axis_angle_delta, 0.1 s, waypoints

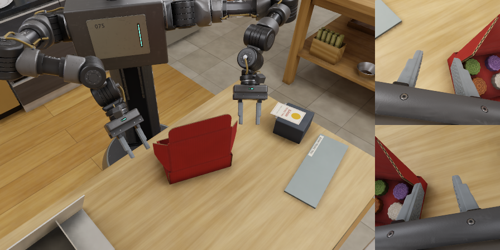R 583 29 167, 64 36 -68, 48 -87 -1, 46. L 526 407 167, 72 -16 -68, -20 -98 2, 46. Base. Camera 1230 106 938, -68 9 -73, 16 99 -3

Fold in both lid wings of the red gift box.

right position: 2.1 0.7 0.0; rotation: 0.11 -0.04 0.99 1.9; gripper: 4.7
left position: 3.0 -0.5 0.0; rotation: -0.01 -0.08 -1.00 6.6
base: 0.0 0.0 0.0
